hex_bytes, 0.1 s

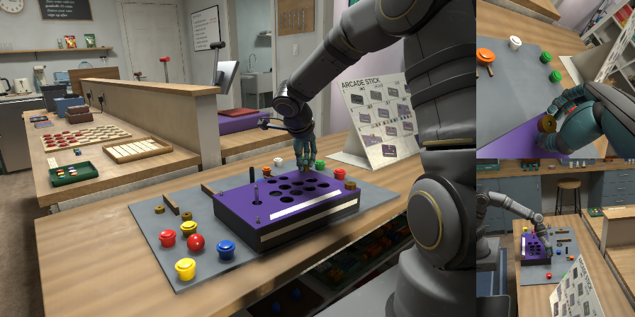R 158 278 751, 0 100 -1, 59 0 81, 30, tips 13 18 104, 20 60 105, 5 60 105. Base. Camera 358, -2 31 95, 100 6 0

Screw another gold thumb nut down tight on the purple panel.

7FA7FF80580A811653A15800800800800800800800800800800800800
